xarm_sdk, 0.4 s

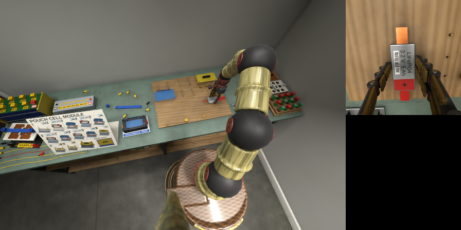R 612 -208 36, 0 1 -100, 99 11 0, 54. Camera 42 183 943, 45 -4 -89, -9 -100 0
arm.set_servo_cartesian([612.4, -207.8, 35.9, 179.9, -0.3, 96.1])
arm.set_gripper_position(350)

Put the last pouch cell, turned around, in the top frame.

arm.set_servo_cartesian([609.9, -198.5, 73.7, 180.0, -0.5, 98.8])
arm.set_gripper_position(321)
